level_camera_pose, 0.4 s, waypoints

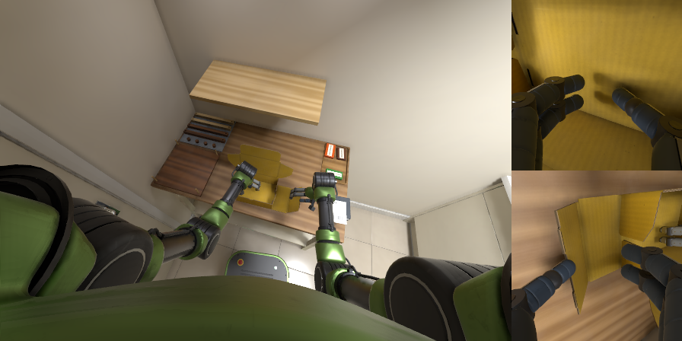R 209 888 334, -51 85 14, -82 -53 21, 46, tips 0 -30 145, 12 33 147, -12 32 147. L -15 952 424, 40 92 3, -88 37 29, 28, tips 0 25 147, 12 -20 146, -12 -21 147. Base. Head 8 61. Camera 982, 0 87 49, 100 0 0
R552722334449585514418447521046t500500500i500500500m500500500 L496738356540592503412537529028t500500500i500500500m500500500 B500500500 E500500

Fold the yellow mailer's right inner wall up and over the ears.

R551722334445582514420443521042t500504500 L496741356541591502412539529048t500519502
